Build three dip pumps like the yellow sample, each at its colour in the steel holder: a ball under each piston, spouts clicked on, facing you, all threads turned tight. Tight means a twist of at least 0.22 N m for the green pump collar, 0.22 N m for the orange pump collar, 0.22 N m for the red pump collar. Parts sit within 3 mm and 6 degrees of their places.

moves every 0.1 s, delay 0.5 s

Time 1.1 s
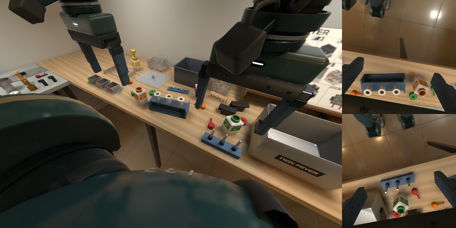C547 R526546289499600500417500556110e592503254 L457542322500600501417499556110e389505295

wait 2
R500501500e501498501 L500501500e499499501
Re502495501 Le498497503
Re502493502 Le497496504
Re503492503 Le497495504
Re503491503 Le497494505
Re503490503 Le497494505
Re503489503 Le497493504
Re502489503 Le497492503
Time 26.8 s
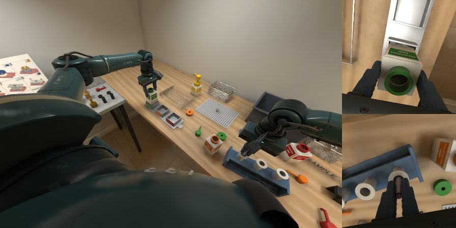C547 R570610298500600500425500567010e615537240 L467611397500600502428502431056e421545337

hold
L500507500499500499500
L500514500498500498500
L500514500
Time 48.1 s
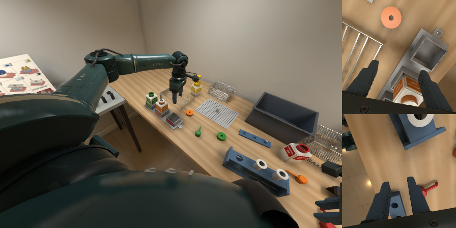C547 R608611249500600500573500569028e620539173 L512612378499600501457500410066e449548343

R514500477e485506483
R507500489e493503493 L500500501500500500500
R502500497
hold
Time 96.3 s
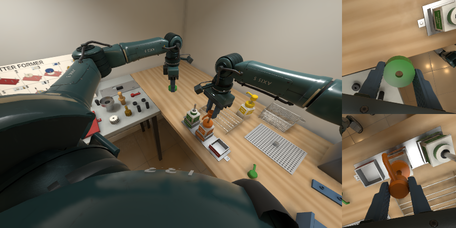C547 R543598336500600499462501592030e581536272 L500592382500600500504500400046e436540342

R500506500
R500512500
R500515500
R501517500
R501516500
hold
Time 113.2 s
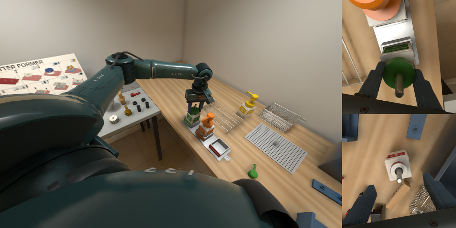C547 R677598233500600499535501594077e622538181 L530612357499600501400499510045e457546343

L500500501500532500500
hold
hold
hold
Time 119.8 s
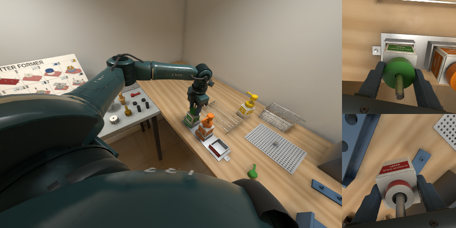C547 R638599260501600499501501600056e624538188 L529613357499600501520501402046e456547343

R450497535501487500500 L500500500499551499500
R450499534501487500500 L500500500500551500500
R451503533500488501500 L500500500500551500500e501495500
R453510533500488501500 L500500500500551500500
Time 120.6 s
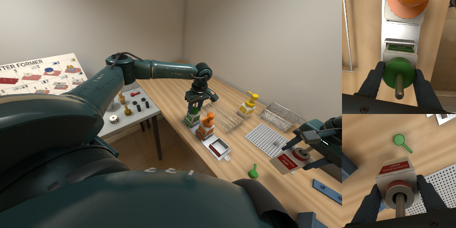C547 R594597291501600499462501593056e622534225 L529612357499600501403499476047e457546343

hold
R500500500 L500500499500504500500
hold
L500500499500503501511
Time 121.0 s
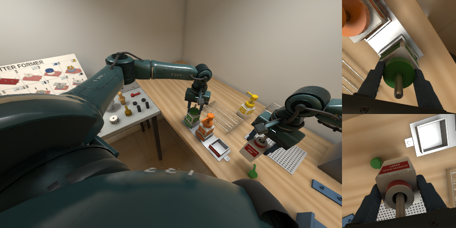C547 R577604303500600499448501586056e615538240 L530613357500600501413499550046e457546343

hold
hold
hold
hold
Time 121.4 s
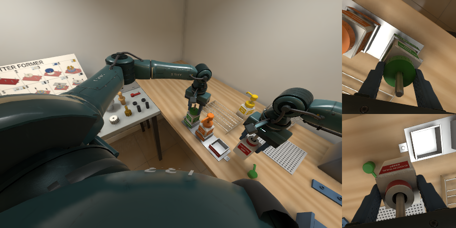C547 R575606304500600499447501585056e614539241 L530613358500600501423499564046e456546343

hold
R489492506 L495487499500501499500
R477486513 L489476497501503498493
R466492520 L478480495502505497500
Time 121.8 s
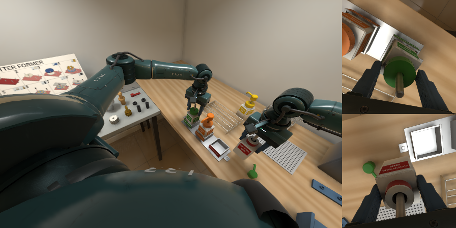C547 R575606304500600499447501585056e614539241 L530613357499600501424498565057e457546343

R462504522 L469494492503508496500
R469512518 L460508490504510495500
R480514512 L455519488504511495500
R491508505 L457528488504511495500
L462532490504510496500
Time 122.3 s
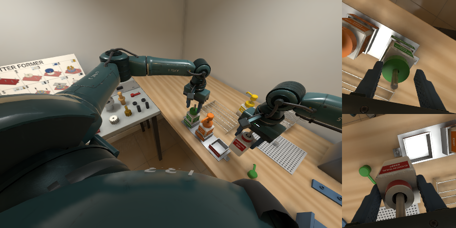C547 R566602310500600499447501585056e609538249 L525606356502600503427499569050e449543344

R500500500 L471528493503507497500
L482521495502505498500
L491511498
L497504500
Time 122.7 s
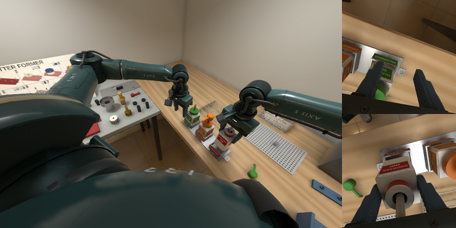C547 R556607315500600499447501585056e603540257 L506613351511599508439500580050e427546339

hold
L501500500500500500500
hold
hold
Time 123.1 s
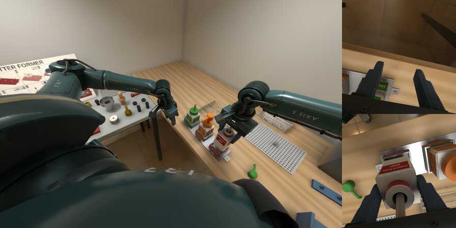C547 R556607315500600499447501585056e603540257 L497622349515598510446499584050e417548334

R501507501500499501500
R501514502
R501514501500499500500
R500509500
R500505500
hold
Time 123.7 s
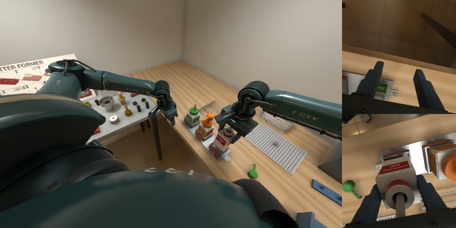C547 R556607315500600500447500585056e603541257 L497622349515598510446499584050e417548335

hold
hold
R500506500
R500513500
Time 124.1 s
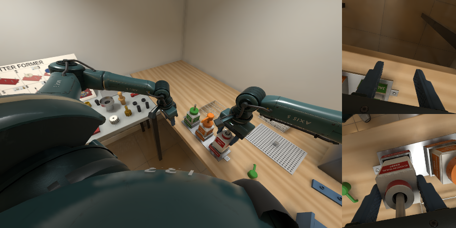C547 R557613315500600499446500584056e602544257 L497622349515598510446499584050e417548335

R500517500
R500516500500500500514
R500509500
hold
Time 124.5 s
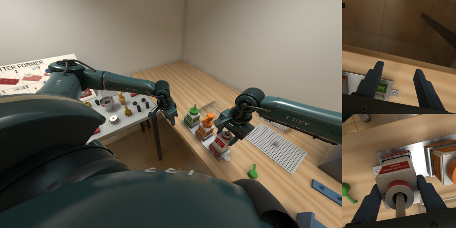C547 R557613316500600500446500584056e602544257 L497622349515598510446499584050e417548335

hold
hold
hold
R500483500 L509488493e507494504
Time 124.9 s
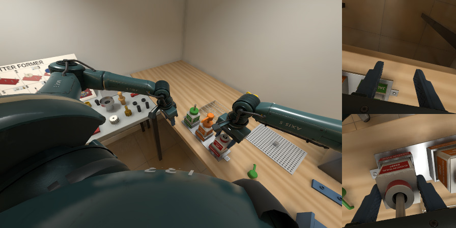C547 R557620315500600499446500584064e601547257 L497622349515598510446499584050e417548335

R500465499 L520476485
R500450499 L529466479
R502445497500501500495e503468497 L533462476
R509450489500503499500 L536460474
R519463479499506499500 L538462473
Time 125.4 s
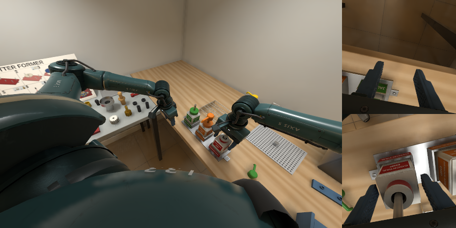C547 R557620315500600499446501584070e602546257 L498622349514598510446499584050e418547335

R531483467498509499500 L541468471
R539500460497511499500 L543474469
R542508456497512498500 L545481467
R542510456497513498500 L547487467e557489500
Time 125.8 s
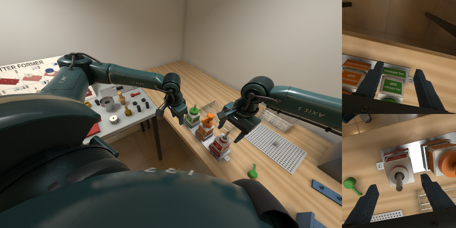C547 R558598314500600500447500585065e605534254 L511607339515598510446499584050e430543340

R541510456498513498500 L548495466e559493495
R541510457498512497500 L548502466
R541509457498512497500e512502450 L547509466
R541510457497513497500e509503449 L545517468
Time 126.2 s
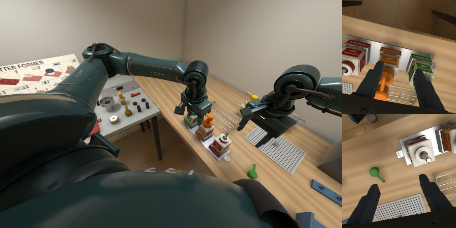C547 R572592299502600497460503591065e616532237 L529594326515598510446499584050e452539344

R541510456498513497500e505505447 L542526469
R541510457498512497500e501504448 L539534472
R541509457498512497500 L536540475500500500500
R542509457498512496500 L533544477
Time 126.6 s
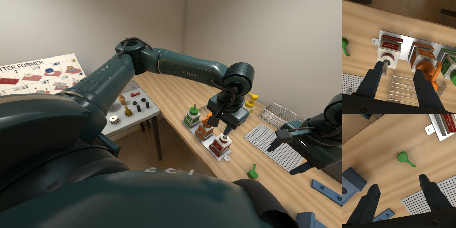C547 R590596280505600493478507597065e624534215 L550592311515598510446499584050e478537339

R541509457498512496500 L532545478
R541509457499513497500 L530544479
R542510457499513497500 L524535483
R542510457499512496500 L516525489
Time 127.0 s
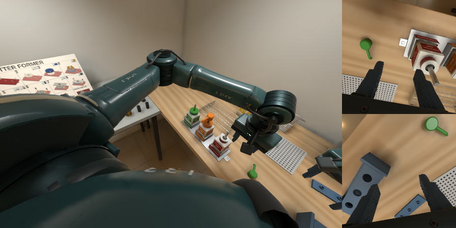C547 R608600260507599490498511599065e624536191 L568604297514598510446499584050e498545329

R542509458499512495500 L508514496
R541509458499512495500
R542509457499512496500 L500500500
R542509457499512496500
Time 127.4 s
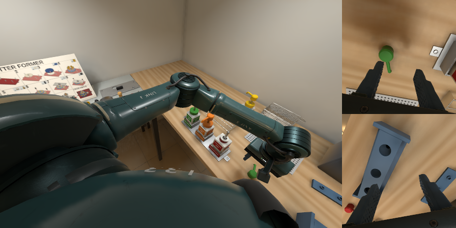C547 R626604241510599486517512598065e619540172 L581623287514598510446499584050e510555316

R542509458499512495500
R541510458499512495500
R541510457499512495500
R542509457500512495500
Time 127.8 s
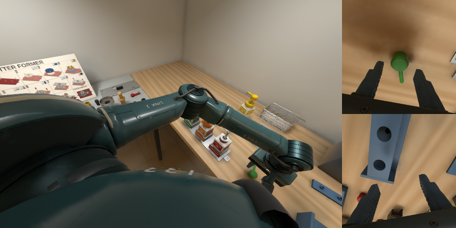C547 R645609221513598482536512593065e613541160 L585628285515598510446499584050e512557314

R542509457500512495500
R542509457500512495500
R542510457500512495500
R541511459500512494500
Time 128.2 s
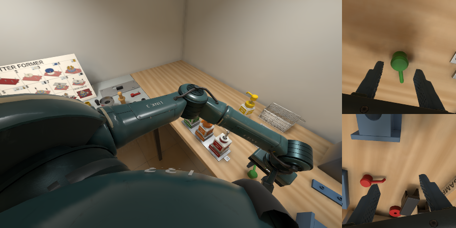C547 R663613202516596478553511584065e610541156 L585628285515598510446499584050e512557314

R539517461500511495500
R534522466500509496500e517507530
R523525479500506496500e515507528
R511524492
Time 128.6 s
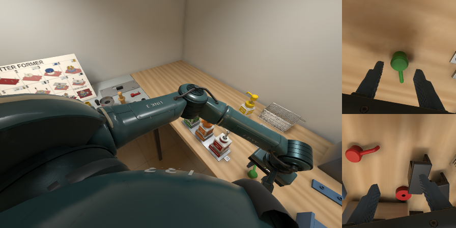C547 R681617182518595475568506573065e612541158 L585628285515598510446499584050e511557314

R504515500
hold
R500501501
hold
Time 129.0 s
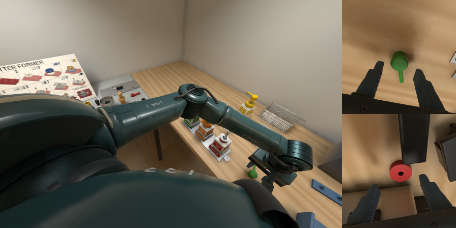C547 R697625165520594471579502561065e618544169 L585628285515598510446499584050e511557314

R500501501 L500502500
R500506500 L501509500500501500500
R500512498 L501516500500502500500
R500513498 L500517501500502500500
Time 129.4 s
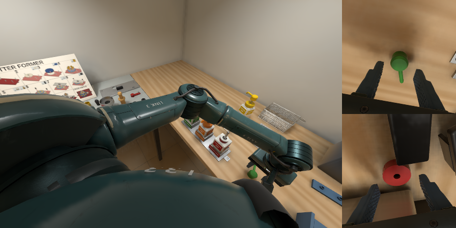C547 R698630164521593471579501561065e619546172 L585628285515598510446499584050e512557314

R500511500500501500500 L500514501
L500508500
R500502500
L500500500
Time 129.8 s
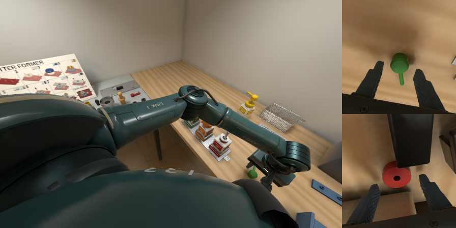C547 R698633164521593471579501561065e620547174 L585631285515598510447499585050e512559313

R500500500
R500500500500500500477 L500500500500500500472
hold
hold
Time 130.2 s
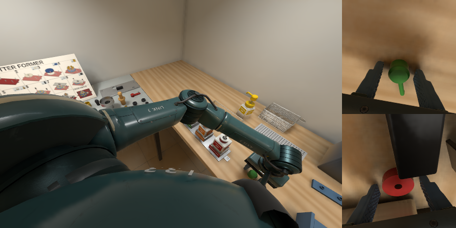C547 R698636163521593471580501560065e620549176 L585635285515598510448499586050e512561312

hold
hold
hold
hold
hold
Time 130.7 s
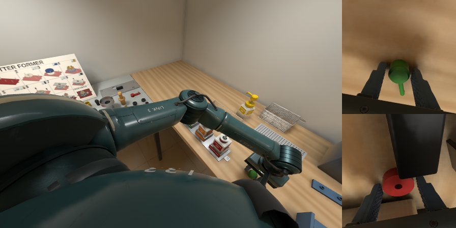C547 R698636163521593471580500560046e620549176 L585635285515598510448499586032e512561312

R500483500 L495486506499495500500
R499466501500499500500 L490471512497488500500
R495455504500497501500 L484460520496481501500
R489454510500495502500 L480456524496477501500
R478466523500489505500 L479454526496475501500
R468479534500482507500 L478454527496474502500
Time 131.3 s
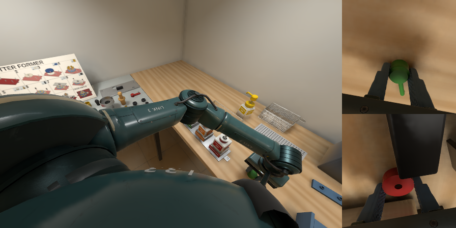C547 R698635163521593471580501560045e620547174 L584635286515598510447499585030e511559314

R462487541500479507500 L477455528496473502500
R459491543501478508500 L476457529496471502500e476484518
R458493543501478508500e491503490 L473461532497468503500
R458494544501478508500e494505493 L471467535497466503500
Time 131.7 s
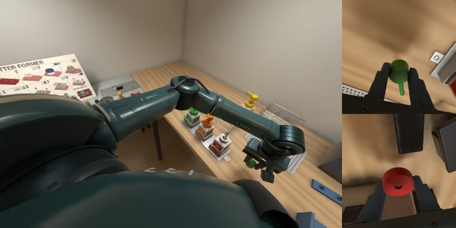C547 R695616167521594473576502565045e614542161 L577617295512599508424504565030e503550325

R458494544501477508500 L470474537497465503500
R458494544502477507500 L470480537497464503500
R457494544502477507500 L470485538498463503500
R457494543502477506500 L469490537499463504500
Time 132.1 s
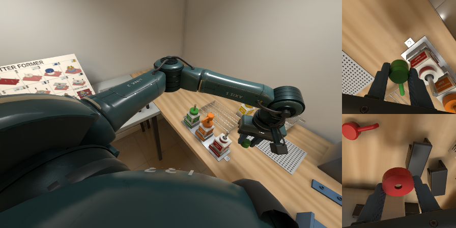C547 R679611185518596479552509585045e608542153 L567598308506600506404505527030e492543333

R458494543503477506500 L470494537500463504500
R459493543503477505500 L470496537500463504500
R459493543503477505500 L469499538501463505500
R459493543503477504500 L470502538501464505500
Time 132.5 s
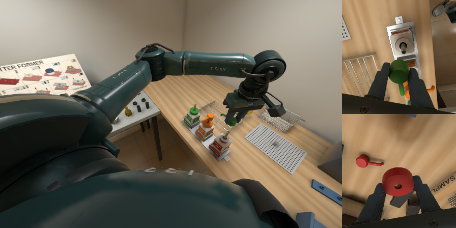C547 R661608204514598487519510598045e608542153 L554586324500600503404501473030e479538339

R459493543503477503500 L470506537502463505500
R459493543503477503500 L469509537503463505500
R460492542504478503500 L470511537503464506500
R460492542504478502500 L472512535503466506500
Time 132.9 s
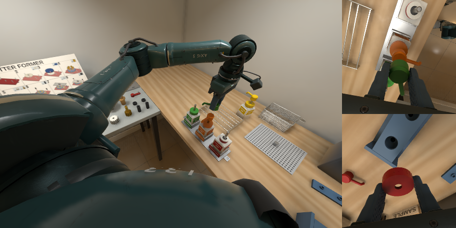C547 R643604224510599495484506598045e611541157 L540584341493600500434496425030e468537342

R459492543504477501500 L477511528503473504500
R459492543505477501500 L484508520503481503500
R460492542505478501500 L491504510502490502500
R460493542505478500500e508482545 L498501503
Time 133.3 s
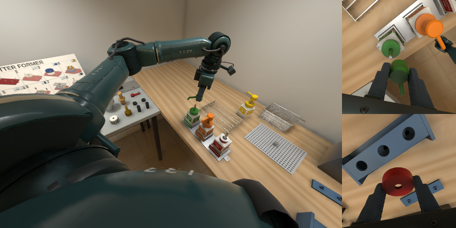C547 R625601243506600502450501587045e618540168 L527587357487599498485496401030e460538343

R460492543506477500500e505478547
R461491542506477499500
R461492542506478499500
R461492543506478498500
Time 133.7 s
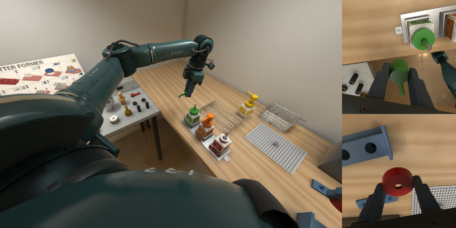C547 R607598262502599510424494565045e624539185 L518591368482598496522500402030e457539343

R460492543506478498500
R460492543507478498500
R460492543507478497500e485494547
R461493542507479496500e482493545
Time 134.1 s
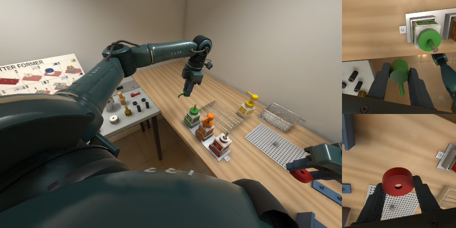C547 R589594281497598518406491534045e625532207 L518591369482598496523500403030e458539343

R464499538507481497500
R470507532506484497500
R482516521504490498500
R492521510502495499500
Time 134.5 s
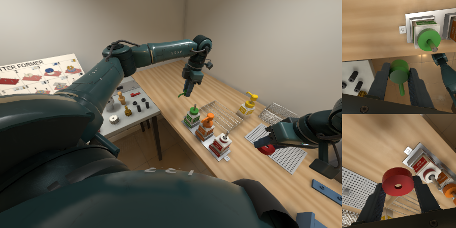C547 R572591300493596526400493500045e620530229 L518591369482598496522500403030e458539343

R498514502
R500504500
hold
hold
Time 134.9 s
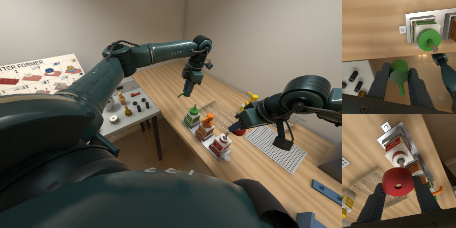C547 R557592316490594532404499473045e613532244 L518591369482598496522500403030e458539343

hold
R501500500
R502500500
hold
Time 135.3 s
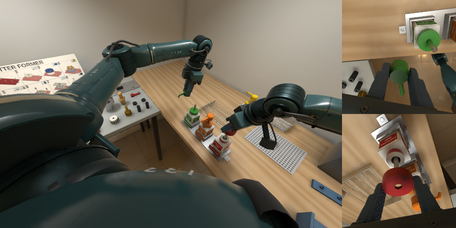C547 R556597317490594532404500470045e612534245 L518591369482598496522500403030e458539343

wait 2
R499507500
R499513501
R500513501
R500509501
hold
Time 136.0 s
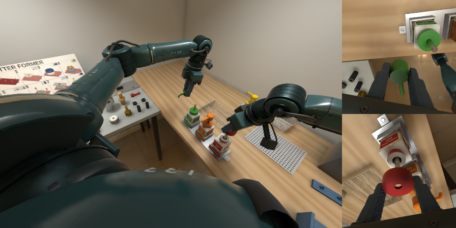C547 R556597317490594532404500470045e612534244 L518591369482598496522500403030e458539343

R500504499 L500500500
hold
hold
R500498499
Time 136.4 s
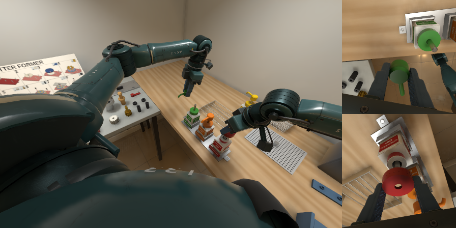C547 R556601318490594533404500471045e612536245 L518591369482598496522500403030e458539343

R500492499
R500488501
R500489500
hold
R500498500
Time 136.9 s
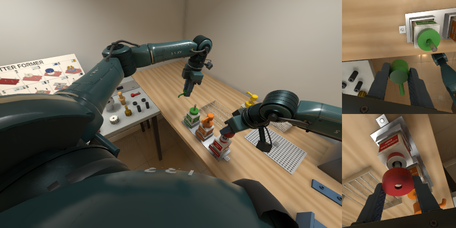C547 R556601318490594533404500471045e612536245 L518591369482598496522500403030e458540344

hold
hold
hold
hold
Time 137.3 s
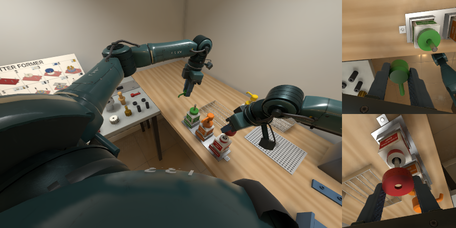C547 R556597318490594532404500470045e612534245 L518591369482598496522500403030e458539344

hold
R499500500
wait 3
R500507500
R500513500
R500513500
R500510500
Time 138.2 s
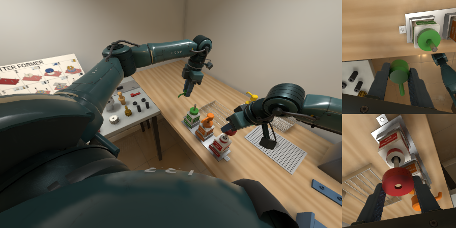C547 R556597318490594532404500471045e612534245 L518591369482598496522500403030e458539343

hold
R500501500
hold
hold
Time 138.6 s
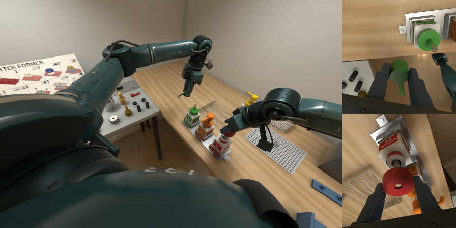C547 R556601318490594532404500471045e612536245 L518591369482598496522500403030e458539343

R500509500
R500518500
R500522500
R500520500
R500512500
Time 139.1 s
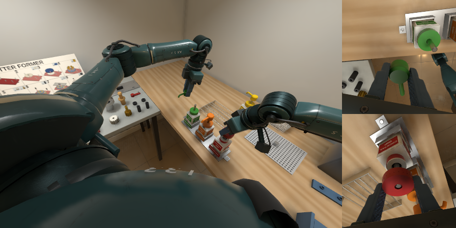C547 R556602318490594532404500470045e612537245 L518591369482598496522500403030e458539343

hold
hold
R500500501500500500500
hold
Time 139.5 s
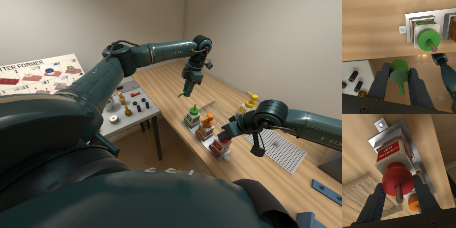C547 R556611318490594532404500470045e612542246 L518591369482598496522500403030e458539343

hold
hold
R500500500
hold
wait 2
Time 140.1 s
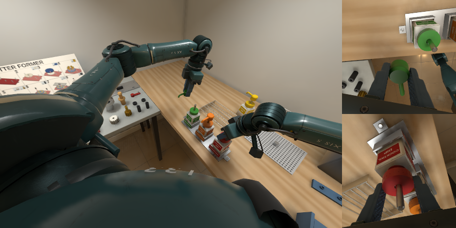C547 R556611318490594533404500470045e612542246 L518591369482598496522500403030e458539343

R500500500500500500519
hold
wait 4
R500501499495500499500
R501502499491500497500
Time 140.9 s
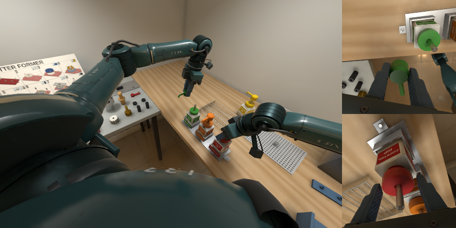C547 R556611318490594533404500470064e612542246 L518591369482598496522500403030e458539343

R501501498487500495500
R501500497484500495500
R501499497484500495500
R501498498487500496500
R501500498491500497500
